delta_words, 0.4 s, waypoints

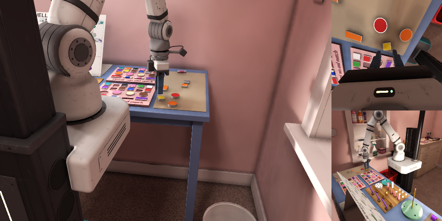R -18 397 931, -1 100 0, 24 0 -97, 33. Base. Camera 1229, 1 47 88, 100 -2 0

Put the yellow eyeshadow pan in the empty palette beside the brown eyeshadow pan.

R right 13 down 5 ccw 2 tipright 1 B500500500
